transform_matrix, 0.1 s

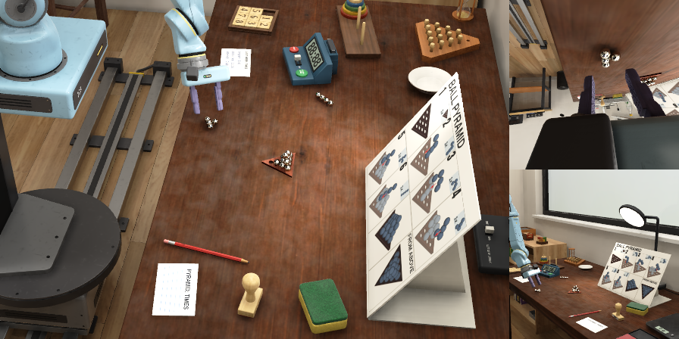R 466 -64 47, 21 -46 -86, 92 40 1, 41. Base. Camera 756 -1599 1179, -8 76 -64, 99 12 2
matrix: -0.344 0.916 0.208 0.466 0.790 0.402 -0.463 -0.064 -0.507 0.005 -0.862 0.047; gripper: 0.041
base: 0.000 0.000 0.000

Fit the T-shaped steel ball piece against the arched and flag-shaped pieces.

matrix: -0.346 0.913 0.215 0.466 0.791 0.407 -0.458 -0.064 -0.506 0.012 -0.863 0.047
